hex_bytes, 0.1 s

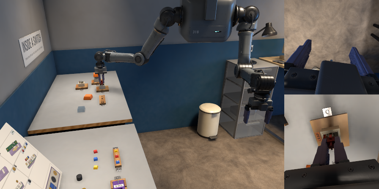R -339 569 1643, 0 100 0, 98 0 20, 17. L 575 554 951, 0 100 0, -100 0 6, 94. Base. Camera 643, -1 39 92, 100 2 0

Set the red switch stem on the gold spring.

800800800800800800A7B800800800800800800000800800800
